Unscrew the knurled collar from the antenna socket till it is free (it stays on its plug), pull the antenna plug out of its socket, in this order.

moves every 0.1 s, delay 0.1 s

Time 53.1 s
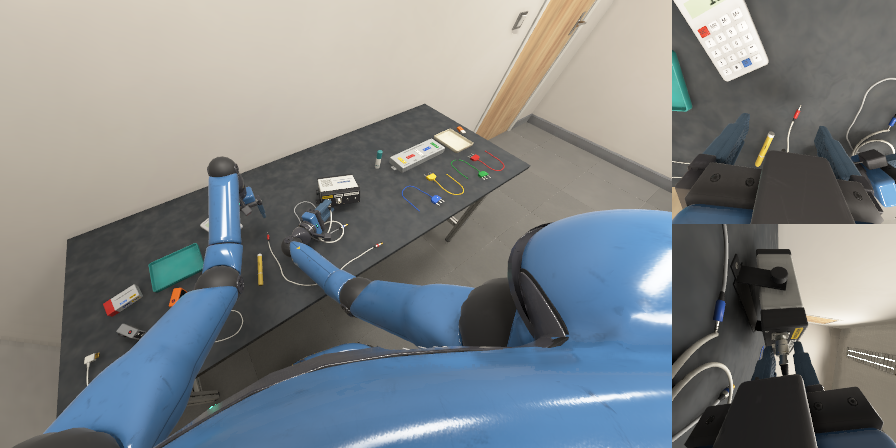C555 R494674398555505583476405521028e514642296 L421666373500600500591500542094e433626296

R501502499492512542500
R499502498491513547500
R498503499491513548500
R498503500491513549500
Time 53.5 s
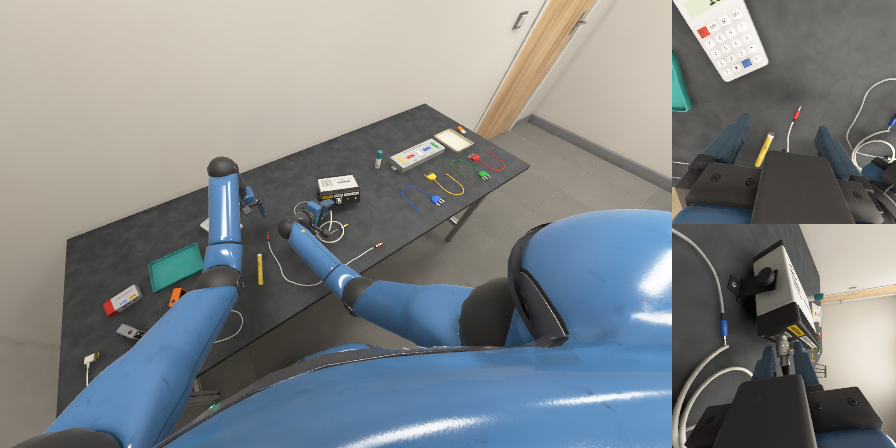C555 R494675397550551570544416530028e518644297 L421666373500600500591500542094e433626297

R498502500491513548500
R497502499491512548500
R497502499490512548500
R497501500490513549500
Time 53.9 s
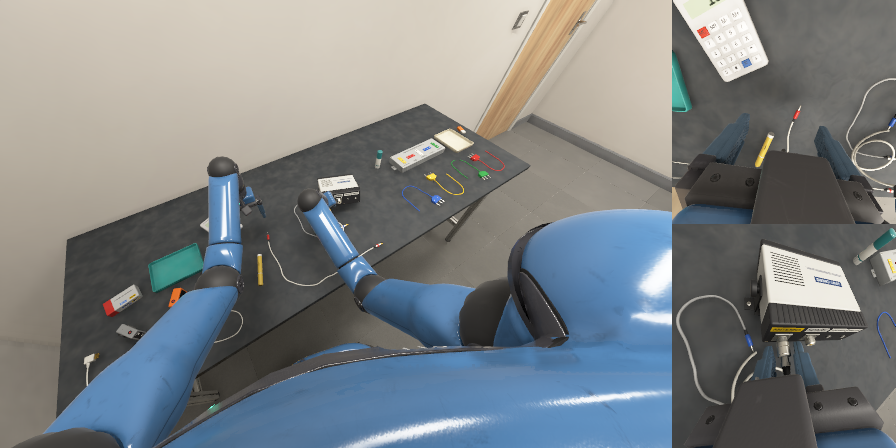C555 R493676397510584554594474524028e527646298 L421666373500600500591500542094e433626296

R497501500491513549500
R497500500491513549500
R497499500491513548500
R497499500491513548500
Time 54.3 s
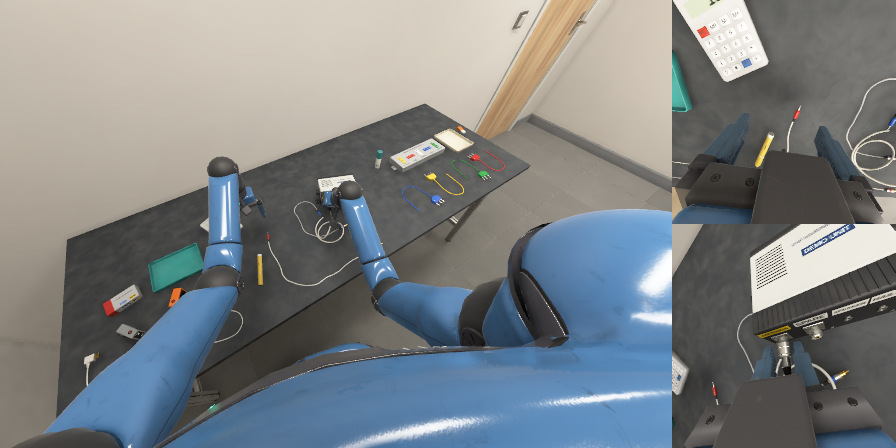C555 R491676397456578546588548503028e538649295 L421666373500600500591500542094e433626296

R498499500491512548500
R499499500492512547500
R499499500492512544500
R500499501492511541500
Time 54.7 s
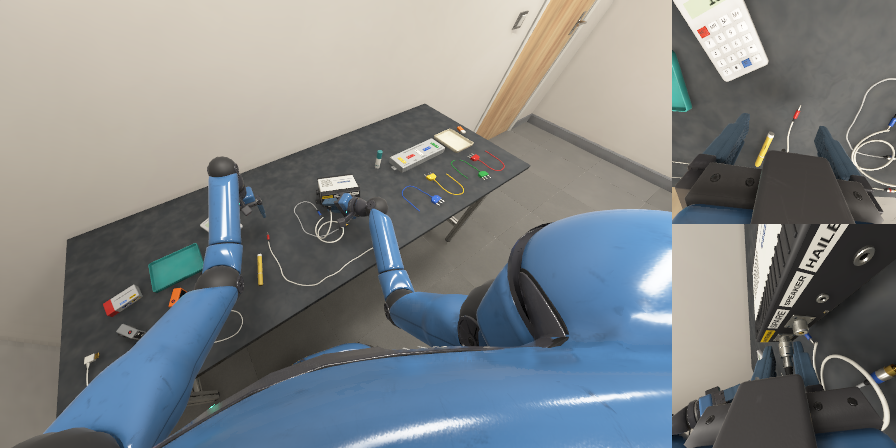C555 R490675397422538550533592481028e544652288 L421666373500600500591500542094e433626296

R501499501493510537500
R501500501495508526500
R501500500497505515472
R500500500499502507500
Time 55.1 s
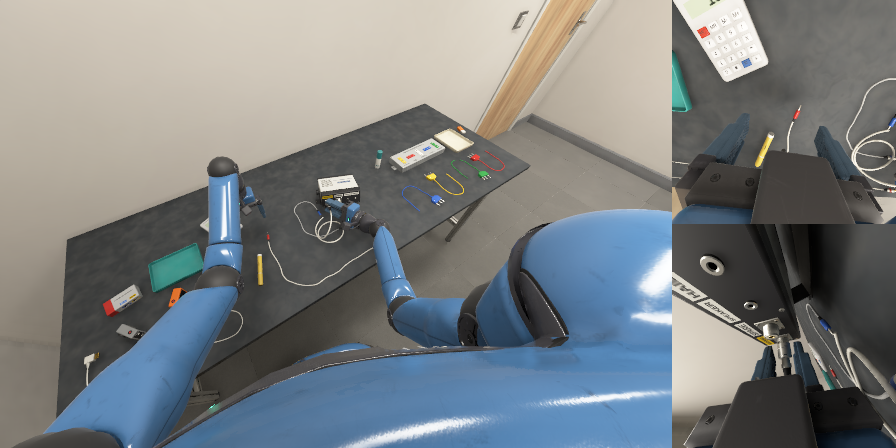C555 R490674398419506558487595472028e544652286 L421666373500600500591500542094e433626296

hold
hold
R500500499500500500500
hold
hold
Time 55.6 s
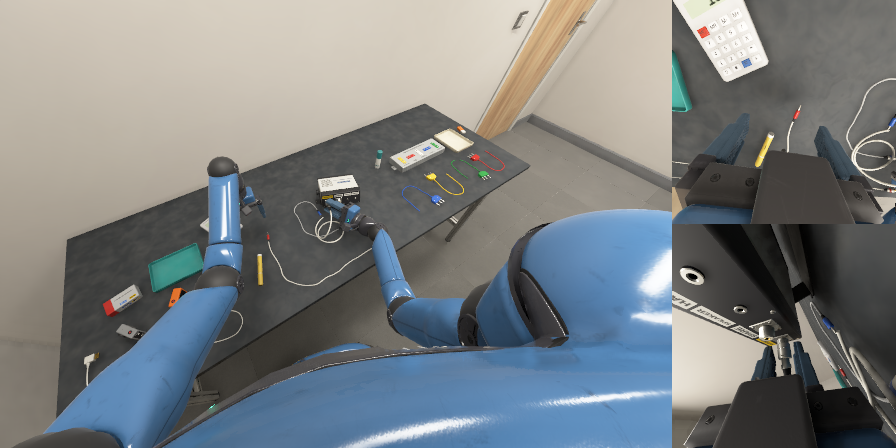C555 R490674398419502559481594471028e544652286 L421666373500600500591500542094e433626296

hold
hold
hold
R500499500500500499500
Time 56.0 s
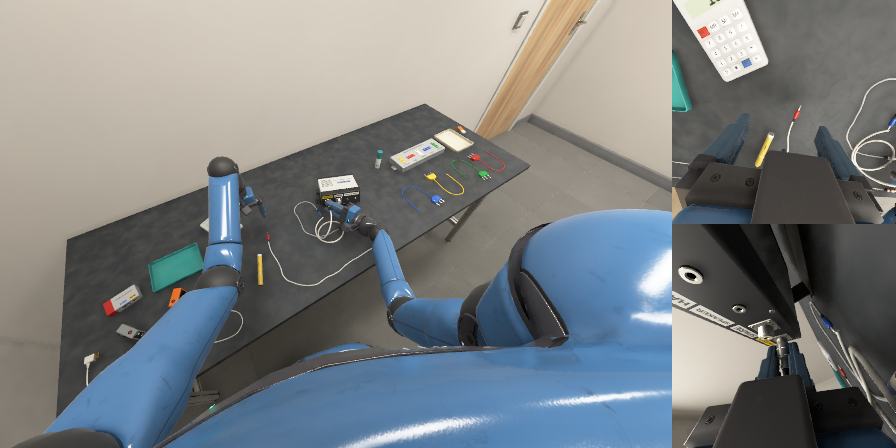C555 R490674398419502559481594471017e544652286 L421666373500600500591500542094e433626296

R500499500501499495500
R500500500502497489500
R499500499505494478500
R499501499507491468500
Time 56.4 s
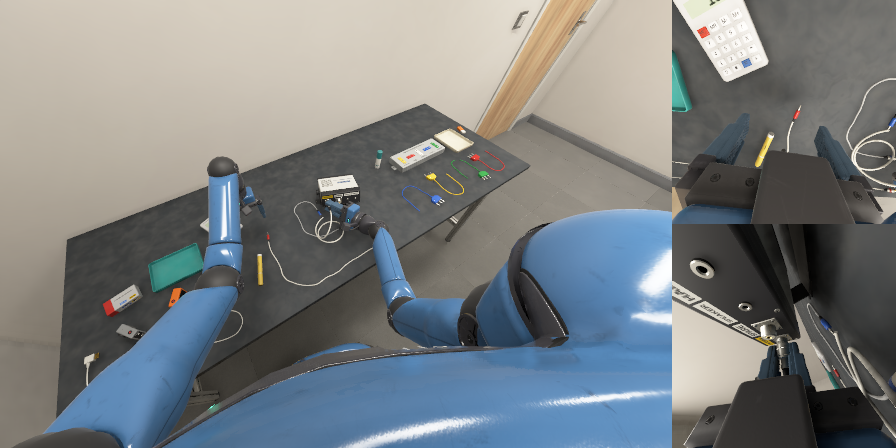C555 R490675398418512556495596473017e545652287 L421666373500600500591500542094e433626296

R500502499508489462500
R500502499508488459500
R501502498509487455500
R501502499509487454500
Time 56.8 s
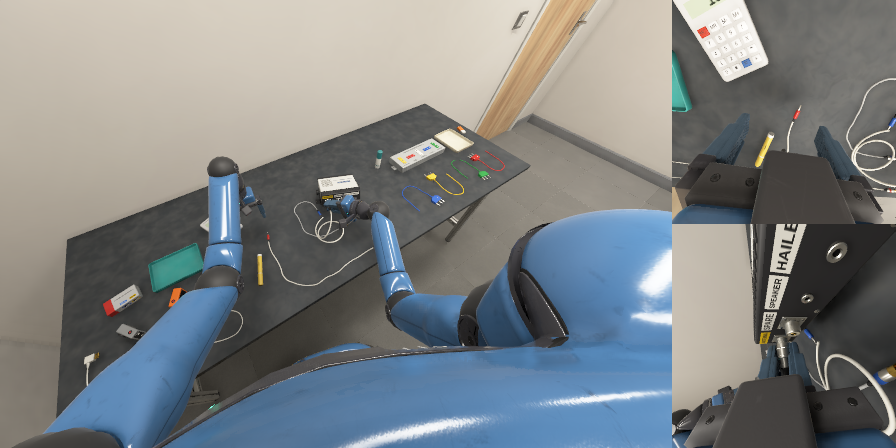C555 R491675397427549548548586485017e543651290 L421666373500600500591500542094e433626296

R502501499509487453500
R502501499509486453500
R502500499509486453500
R503500499509486453500
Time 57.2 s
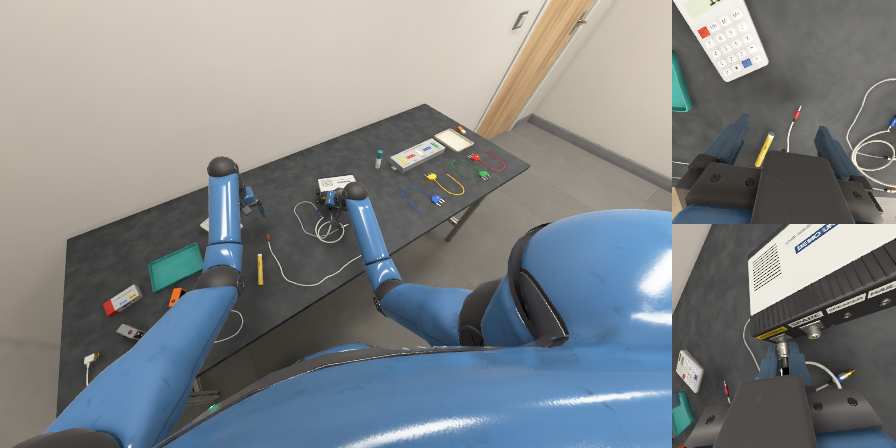C555 R492676397468583546595532508017e535648297 L421666373500600500591500542094e433626296

R503499499509486453500
R503499499508487452500
R503498499508487452500
R502497498508487452500
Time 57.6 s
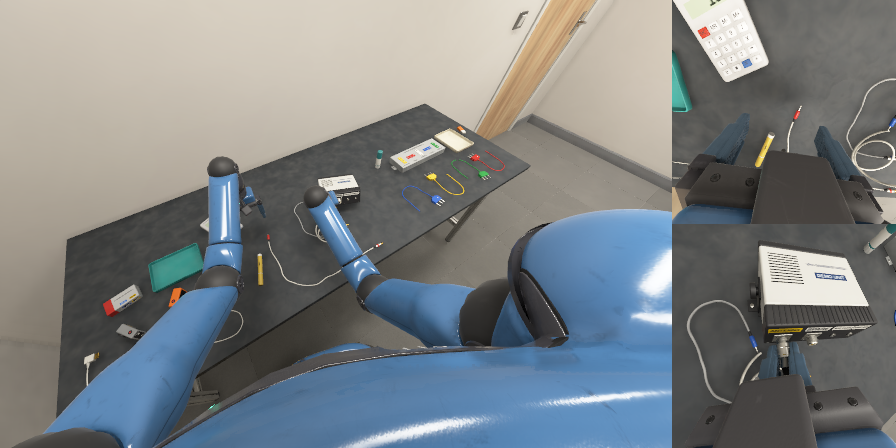C555 R493676398527576558582450528017e521644298 L421666373500600500591500542094e433626296

R502497498508487452500
R502496498508487452500
R501496498508487452500
R500496498508487454500
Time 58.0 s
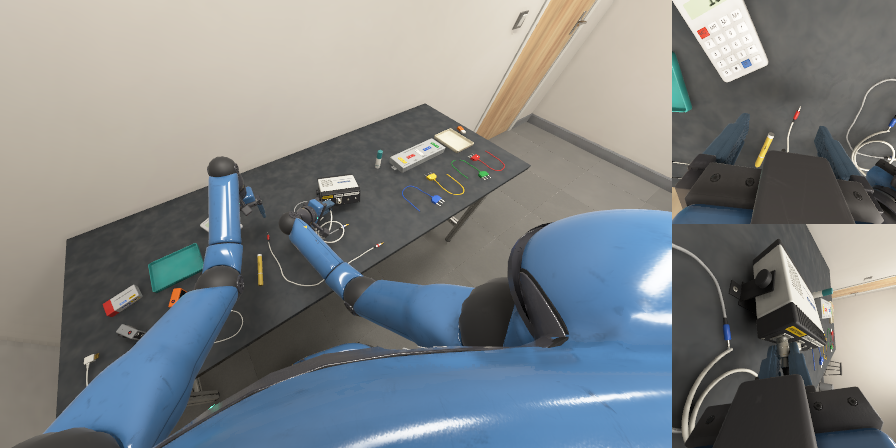C555 R494675398555541573529409529017e516643296 L421666373500600500591500542094e433626296

R500496497506491466500
R499497497503495479500
R500498497501497490500
R500498497501499497500
